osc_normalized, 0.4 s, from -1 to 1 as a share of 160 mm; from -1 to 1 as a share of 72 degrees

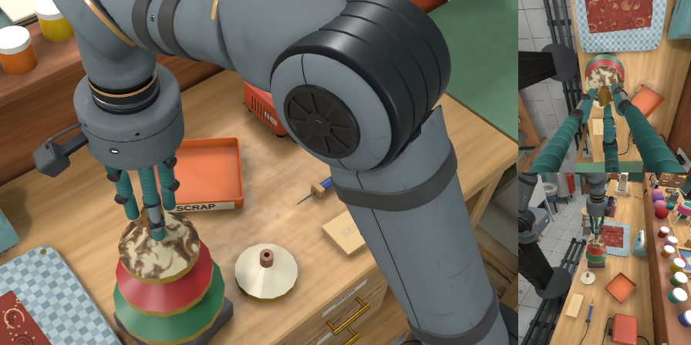R 547 0 291, 0 0 -100, 77 64 0, 36. Camera 142 171 890, 48 -40 -78, -63 -78 1

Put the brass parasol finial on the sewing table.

[0.000, 0.002, -0.001, 0.001, 0.002, -0.646, 0.43]
